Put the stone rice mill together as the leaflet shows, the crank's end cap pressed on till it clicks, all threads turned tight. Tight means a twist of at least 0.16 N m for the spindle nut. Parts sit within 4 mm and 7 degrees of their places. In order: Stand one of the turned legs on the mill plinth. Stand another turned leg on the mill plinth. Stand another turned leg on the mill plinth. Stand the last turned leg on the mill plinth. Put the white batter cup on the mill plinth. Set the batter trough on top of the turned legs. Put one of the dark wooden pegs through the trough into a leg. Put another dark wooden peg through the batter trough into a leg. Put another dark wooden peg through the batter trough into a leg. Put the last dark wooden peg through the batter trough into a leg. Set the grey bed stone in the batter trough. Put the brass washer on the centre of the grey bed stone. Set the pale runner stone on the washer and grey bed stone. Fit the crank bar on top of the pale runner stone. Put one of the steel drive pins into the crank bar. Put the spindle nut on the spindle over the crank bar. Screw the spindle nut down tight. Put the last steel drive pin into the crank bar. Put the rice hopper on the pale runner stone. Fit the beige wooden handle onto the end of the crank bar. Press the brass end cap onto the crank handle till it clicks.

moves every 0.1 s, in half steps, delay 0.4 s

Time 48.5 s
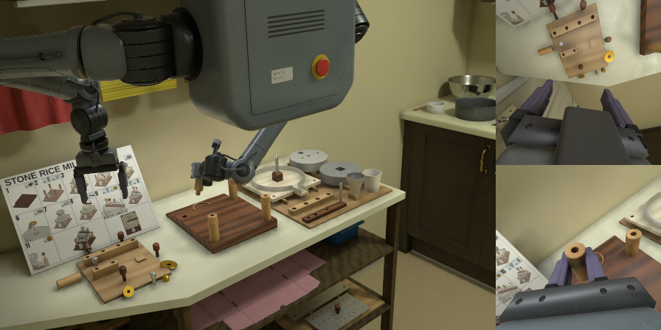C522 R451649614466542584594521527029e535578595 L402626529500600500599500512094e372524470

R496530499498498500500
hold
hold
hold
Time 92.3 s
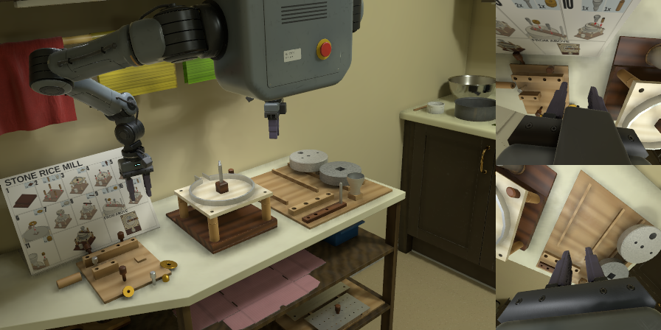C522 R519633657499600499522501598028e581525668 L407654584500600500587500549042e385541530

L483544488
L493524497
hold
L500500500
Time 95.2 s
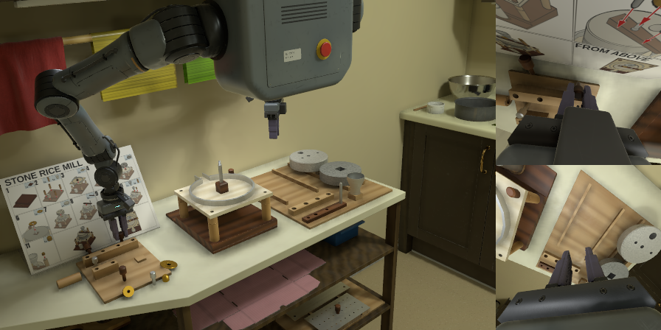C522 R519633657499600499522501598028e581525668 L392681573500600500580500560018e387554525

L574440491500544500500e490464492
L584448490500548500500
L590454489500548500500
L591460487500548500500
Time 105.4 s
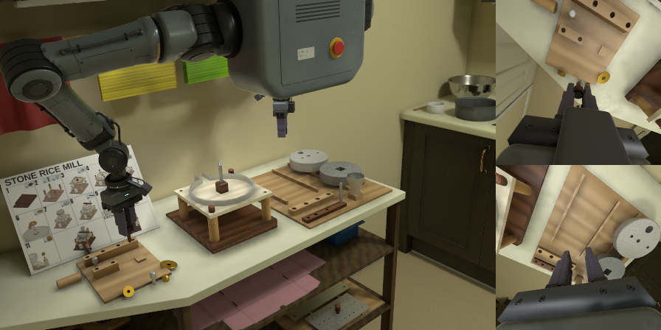C522 R529633660499600499522501598028e589525671 L415651528500600500562500578018e400531473

B483439500
B482437500
B482435500
B482434499
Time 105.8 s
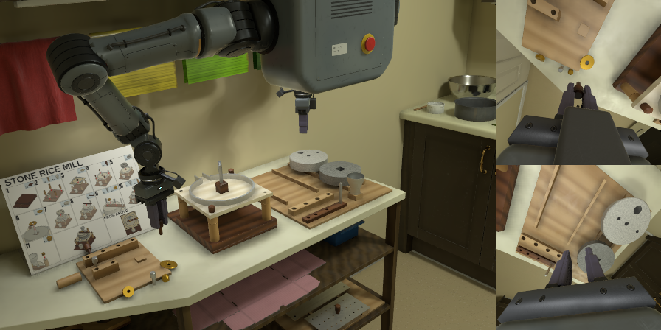C522 R550633668499600499522501598028e609525678 L437651536500600500562500578018e420531481

B481434499
B481435500
B482438500
B484441500
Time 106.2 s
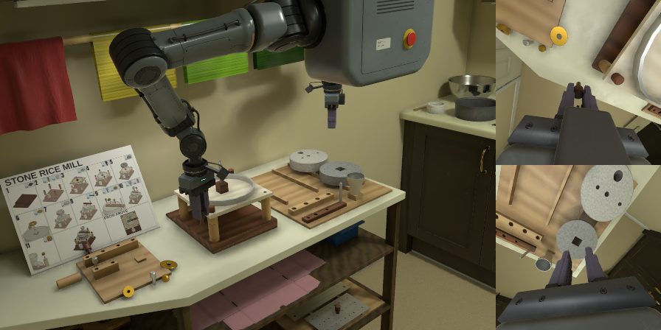C522 R578633679499600499522501598028e637525688 L465651547500600500562500578018e447531491

B485445500
B486449499
B487455499
B489462500
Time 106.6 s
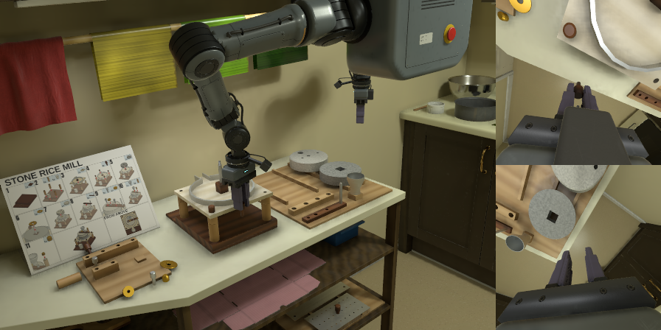C522 R607633689499600499522501598028e666525698 L493651557500600500562500578018e476531501

B491469500
B493476500
B496483500
B498491500
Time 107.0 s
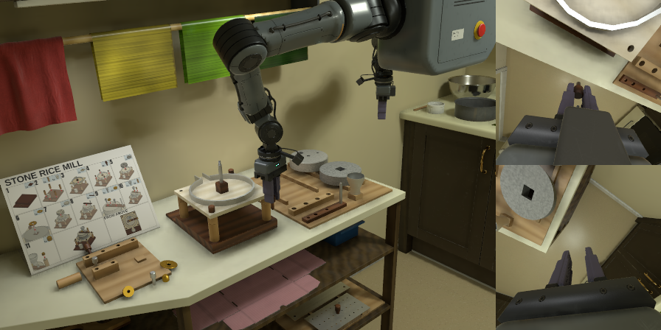C522 R628633696499600499522501597028e688525706 L514651565500600500563500578018e498531510

hold
hold
hold
hold
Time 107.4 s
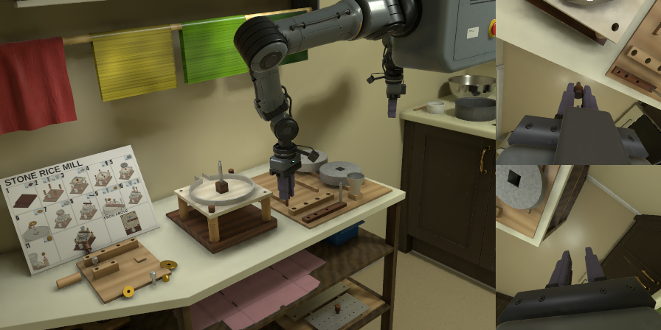C522 R638633700499600499522501598028e700525710 L524651568500600500563500578018e509531514

hold
L491480514500504500500
L481466531500508500500
L465468551498512500500
L455478568498516500500
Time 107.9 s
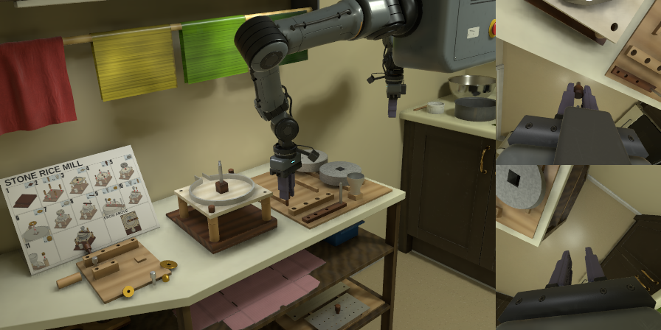C522 R638633700499600499522501597028e700525710 L524651568500600500563500578018e509531514

L451486577500518500500
L452496575500518500500
L462508558500512500500
L474516539500506500500
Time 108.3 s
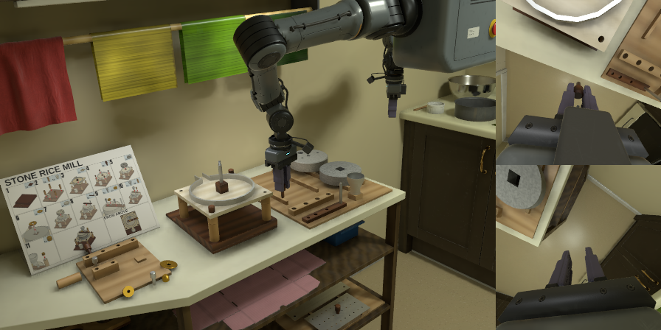C522 R638633700499600499522501598028e700525710 L519646575500600500567500574018e508531517

L488512517
hold
hold
hold
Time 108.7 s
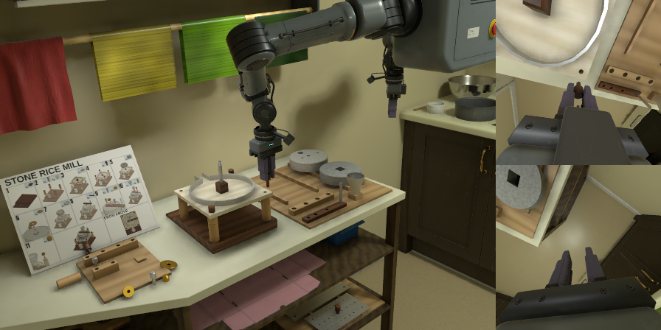C522 R638633700499600500522501597028e700525710 L509645590500600500575500566018e503534529

hold
hold
hold
L499510502
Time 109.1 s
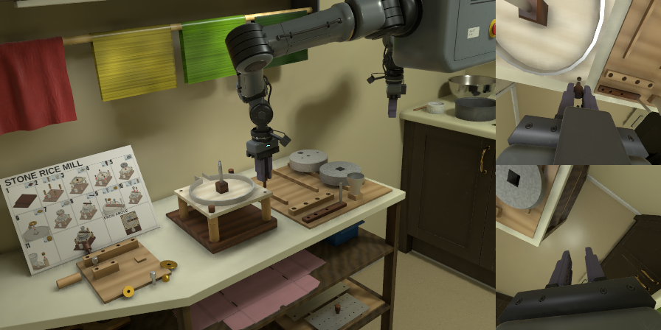C522 R638633700499600499522501597028e700525710 L508646593500600500576500565018e503535532

L499520504498502500500
L501522504
L500522500e497502513
L500528500
L499532502
L500530500
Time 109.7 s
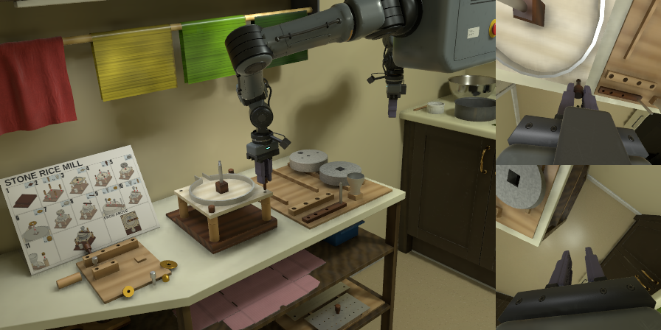C522 R638633700499600499522501597028e700525710 L508649593500600499577501564018e502536534

L500522500
L500512500
hold
hold
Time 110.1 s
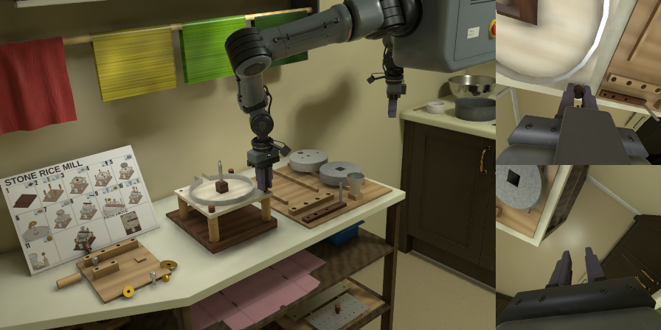C522 R638633700499600499522501597028e700525710 L508655593500600498577501564018e502538537

L500504500500498500517
hold
hold
hold
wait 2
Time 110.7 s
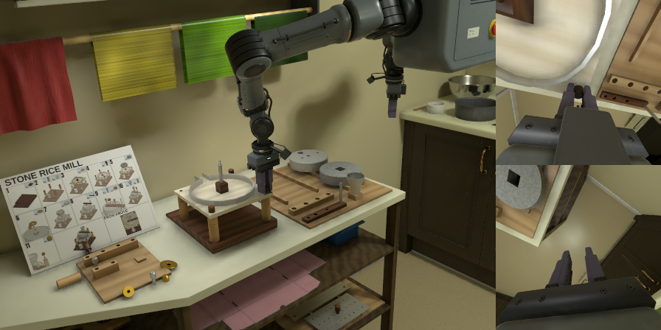C522 R638633700499600499522501597028e700525710 L508657593500600499576501564018e502539538

hold
hold
hold
hold
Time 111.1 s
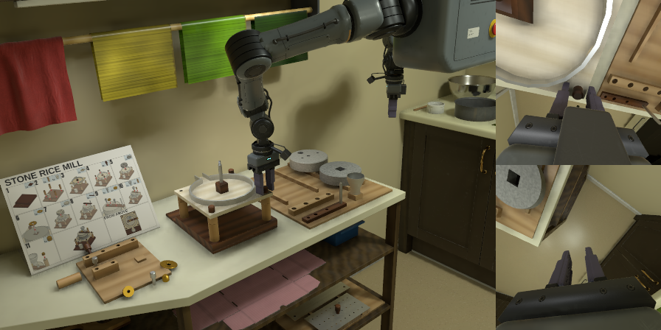C522 R638633700499600499522501597028e700525710 L508658593500600499576501565035e502540538

L500476500
L500448500
L498424500
L500410500
L500404500
L500408500
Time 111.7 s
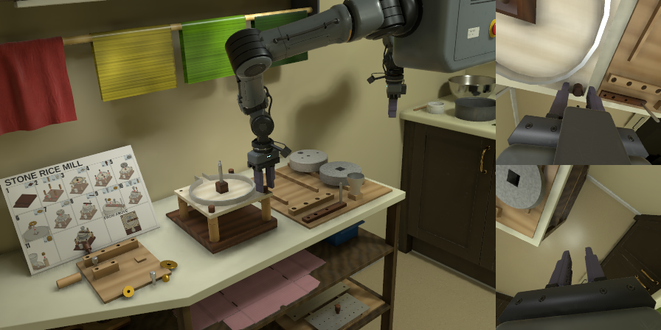C522 R638633700499600499522501597028e700525710 L508654593500600499576501565035e502539537

L500426500
L500448500
L502472500
hold
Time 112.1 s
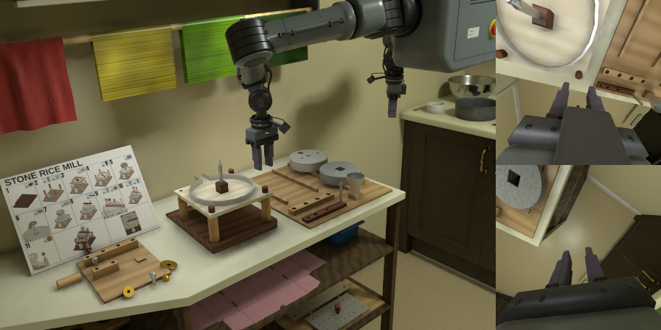C522 R638633700499600499522501597028e700525710 L508634593499600499576501565035e503532530

hold
hold
B500501500
B503506500
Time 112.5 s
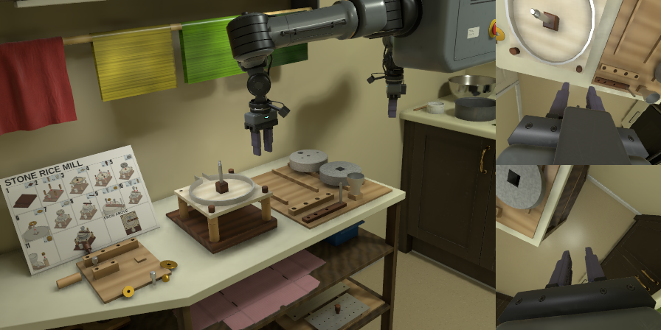C522 R638633700499600499522501597028e700525710 L508624593500600499576501565035e504528526

B507514500
B511524500
B516534500
B520542500
L496498501 B523549500
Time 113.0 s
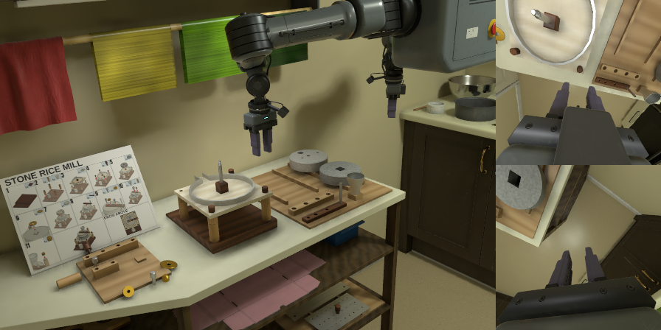C522 R636633699499600499522501597028e699525710 L506624593500600499576501565035e503529526

B525553500
B526556500
B527558500
B527558500
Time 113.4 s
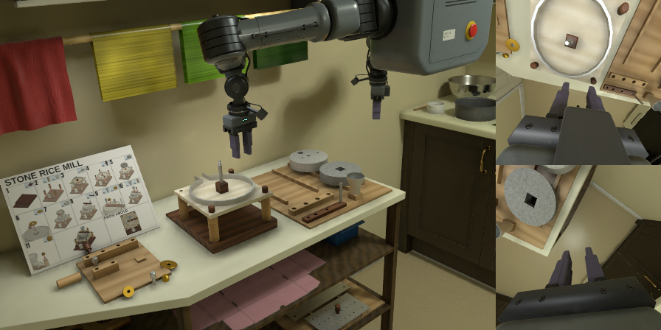C522 R618633696499600499522501597028e684525707 L488624590500600499576501565035e487529523

B526556500
B524552500
B522546500
B518539500
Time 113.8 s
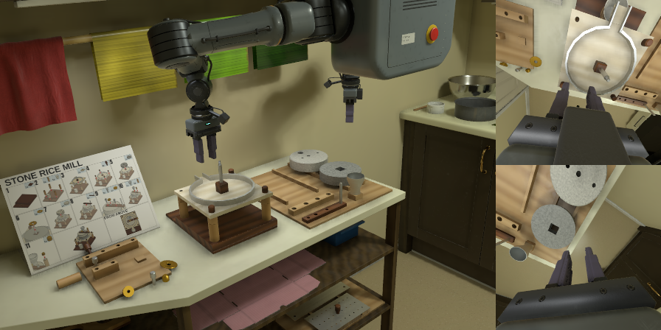C522 R591633691499600499522501597028e657525702 L461624585500600499576501565035e460529518

B514531500
B510522500
B506512500
hold
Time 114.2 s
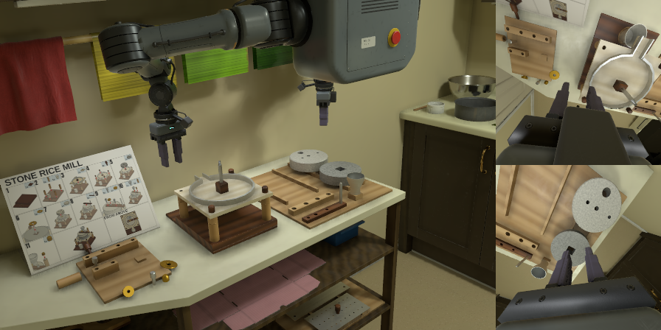C522 R566633687499600499522501597028e631525698 L436624580500600499576501565035e435529514

hold
L482494494502516501503 B500500500
L460494487505536505500
L451508485506552507500
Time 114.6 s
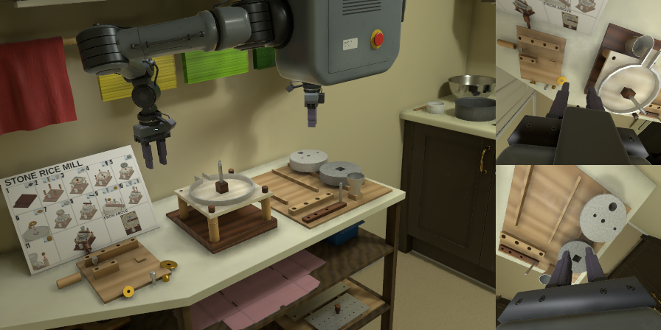C522 R557633685499600499522501597028e620525696 L427624578500600499576501565035e424529512

L456524488506564509500
L456530488507570511503
L457532485507572513500
L457534485505572513500
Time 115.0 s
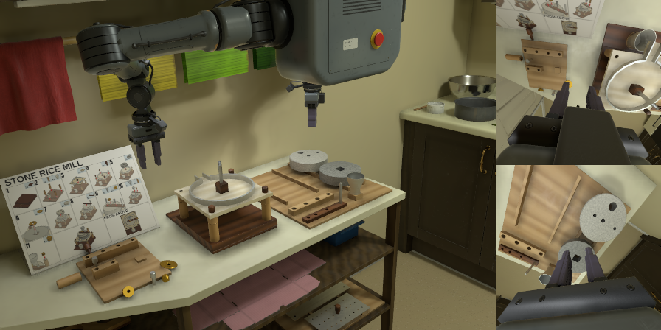C522 R557633685499600499522501598028e620525696 L422623577498600502587501549035e425528509

L458536487504570516500
L458536489504570518500
L460534487502570518500
L460534487502570518500
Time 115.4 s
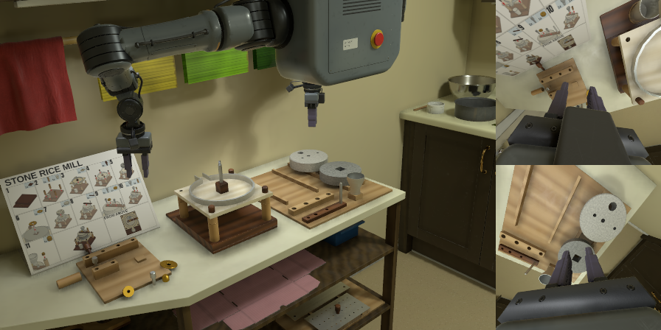C522 R557633685499600499522501598028e620525696 L412630574492599509600508498038e427528503

L460536489501570520500
L460536489499568523500
L460534489500568525500
L460534487498568525500
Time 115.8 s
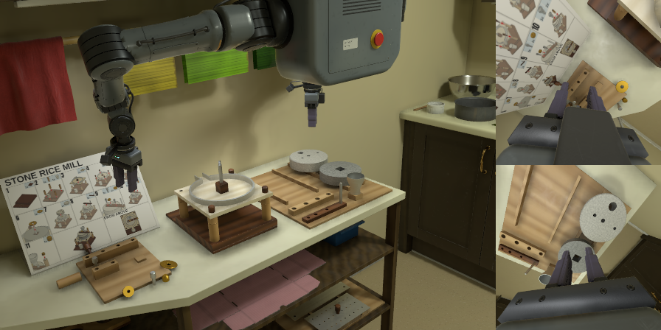C522 R557633685499600499522501597028e620525696 L403638571487598517583520448038e429528500

L458536487496568528500
L460536489494566528500
L460536489494566528500
L460536489495566530500e492512518
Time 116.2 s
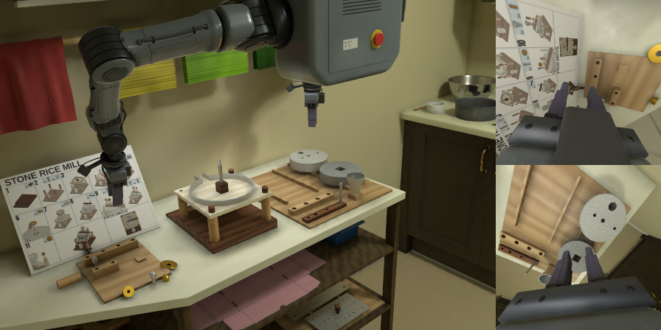C522 R557633685499600499522501597028e620525696 L394646568481595525541531414038e429530500

L462536488493564532500
L461534491492564535500
L464540488489562533500
L464546488489560533500
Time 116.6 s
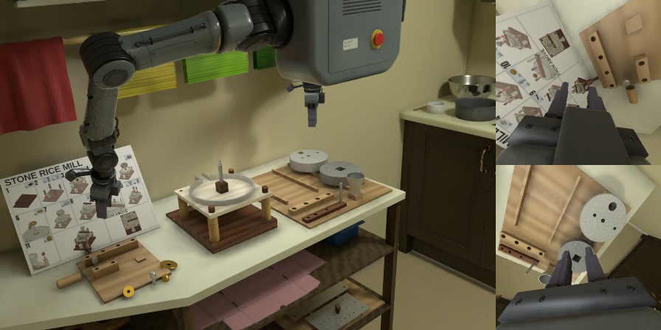C522 R557633685499600499522501597028e620525696 L384655566476592532486529405038e428533502

L464550488489556533500
L471550490493536522500
L482544494498516511500
L491526498
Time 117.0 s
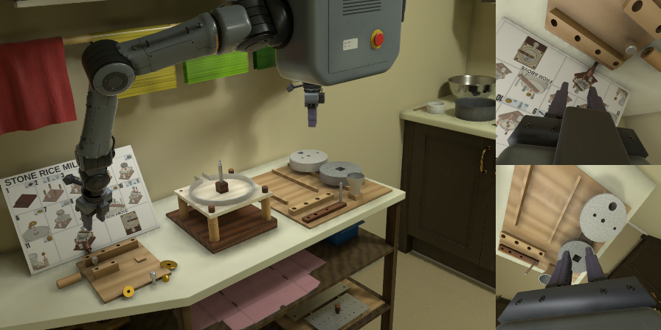C522 R557633685499600499522501597028e620525696 L376663563470587539437513423038e426537508

L497508497
hold
L500500500
hold
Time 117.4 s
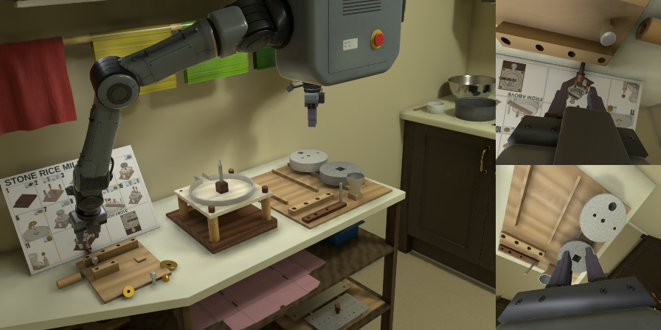C522 R557633685499600500522501597028e620525696 L370673562468584543420500440038e425547516

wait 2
L494514508498500500500
L488530517
L487538522
L488536517
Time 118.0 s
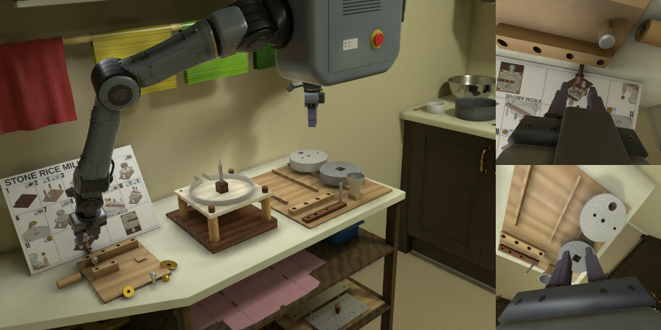C522 R557633685499600499522501597028e620525696 L370674561468584543420500440038e426548517

L491528512
L494518508
L497508503
hold
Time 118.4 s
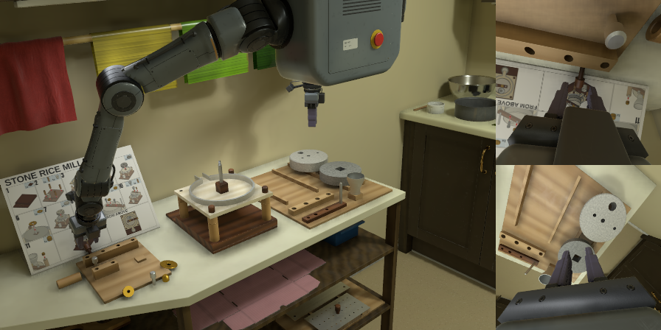C522 R557633685499600499522501597028e620525696 L368679565468584543420500440038e426554522

hold
L500500500500500500462
hold
hold
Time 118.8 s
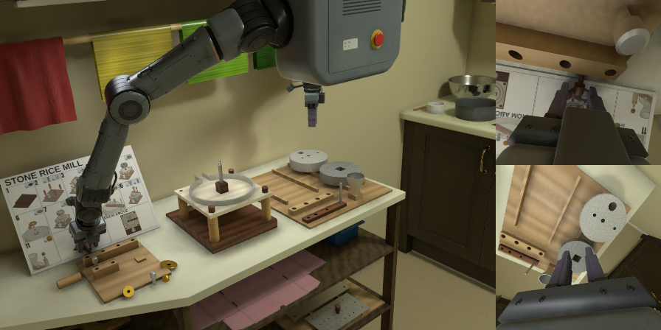C522 R557633685499600499522501597028e620525696 L366684566468584543420500440038e428560526

hold
hold
hold
hold
hold
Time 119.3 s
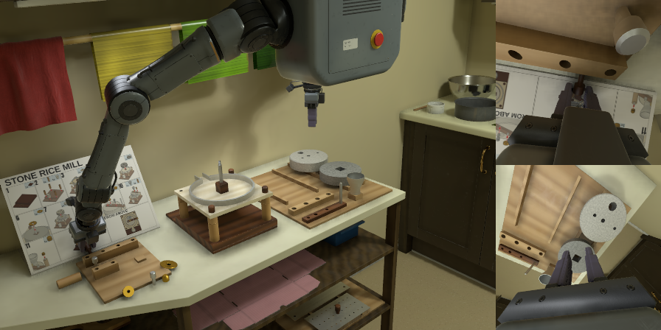C522 R557633685499600499522501597028e620525696 L366684566468584543420500440020e428560526

L503478503500502500500
L512454507504504499500
L531438519514516499500
L560436537524532496500
L577442548532538497500e500468467
L584448552536540498500
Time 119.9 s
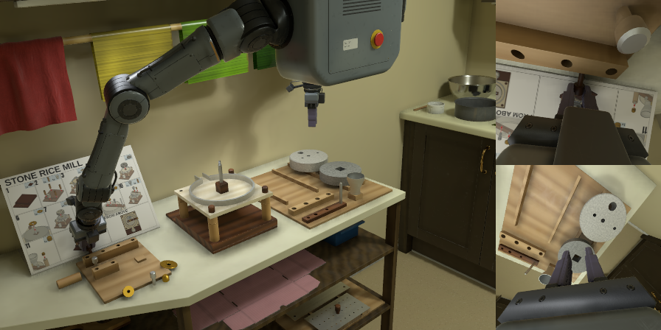C522 R558633685499600499522501597028e620525696 L367682567468584543420500440018e427558525

L589450553537542499500
L591452553539542499500
L590454551541540501500
L594454550542538502500
